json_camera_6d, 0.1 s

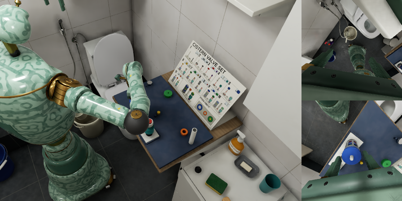R -80 -3 1218, 0 62 79, 17 -78 61, 66. L -534 -529 1320, -1 61 79, 87 40 -30, 110. Base. Camera 1115, 1 -61 -79
{"right": {"position": [-0.080, -0.003, 1.218], "rotation": [-0.986, -0.131, 0.103, 0.167, -0.776, 0.609], "gripper": 0.066}, "left": {"position": [-0.534, -0.529, 1.320], "rotation": [0.501, -0.683, 0.531, 0.866, 0.399, -0.302], "gripper": 0.110}, "base": [0.000, 0.000, 0.000]}

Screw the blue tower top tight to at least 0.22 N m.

{"right": {"position": [-0.080, -0.004, 1.218], "rotation": [-0.986, -0.131, 0.103, 0.167, -0.776, 0.609], "gripper": 0.052}, "left": {"position": [-0.534, -0.529, 1.320], "rotation": [0.501, -0.683, 0.531, 0.866, 0.399, -0.303], "gripper": 0.110}, "base": [0.000, 0.000, 0.000]}
